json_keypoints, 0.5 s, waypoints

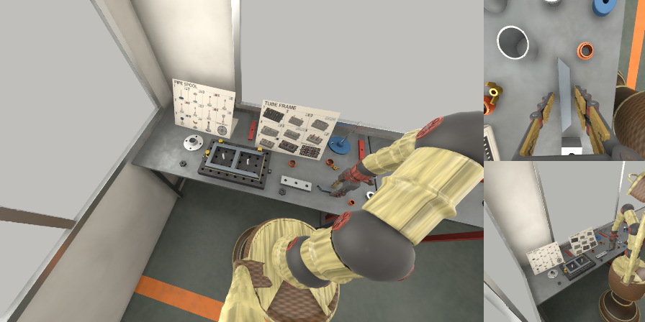R 376 -302 30, -1 1 -100, -99 17 1, 45. Base. Camera 42 191 892, 49 4 -87, 7 -100 0
{"arm": {"points": [377.7, -302.7, 149.7, 408.2, -307.3, 29.3, 344.5, -296.3, 30.1]}, "base": [0.0, 0.0, 0.000]}

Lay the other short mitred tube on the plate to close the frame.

{"arm": {"points": [376.2, -302.0, 146.5, 392.0, -304.0, 26.5, 359.9, -298.2, 26.6]}, "base": [0.0, -0.1, 0.000]}
